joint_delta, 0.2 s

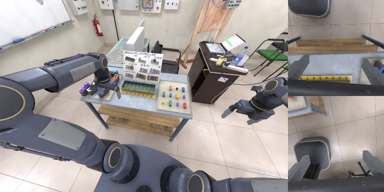R joints 11 9 -2 94 -20 74 -8, 407 -370 275, 0 0 -100, 0 -100 0, 110. L joints 5 -1 -4 105 -21 74 -4, 350 335 287, 0 0 -100, 0 100 0, 110. Torso joints 526. Base. Head 18 50. Camera 43 20 735, 61 19 -77, 30 -95 0

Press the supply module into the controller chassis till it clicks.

R499500501500499501502500 L501501499499501499498500 B516518504
